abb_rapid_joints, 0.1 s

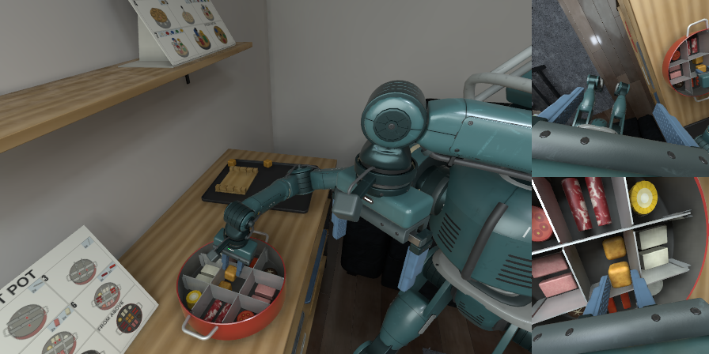R joints 49 61 -43 95 -121 98 -13, 486 -432 68, 13 -18 -97, 55 -81 22, 33. L joints 143 -4 -114 60 -32 98 -123, 413 -52 402, 0 0 -100, 0 -100 0, 110. Torso joints 317. Base. Camera 690 134 725, -44 -73 -52, -84 54 -6
T_ROB_R: MoveAbsJ [49.4,61.3,-42.7,94.5,-120.5,98.5,-12.7], vmax, fine, tool0;
T_ROB_R: g_MoveTo 33.4;
T_ROB_L: MoveAbsJ [143.0,-4.1,-114.2,60.4,-32.0,97.7,-123.5], vmax, fine, tool0;
T_ROB_L: g_MoveTo 110.0;
Set_torso [317.0];
Set_base [0.0,0.0,0.0];

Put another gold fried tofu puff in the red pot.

T_ROB_R: MoveAbsJ [47.6,61.2,-43.2,94.1,-121.3,96.2,-12.5], vmax, fine, tool0;
T_ROB_R: g_MoveTo 31.8;
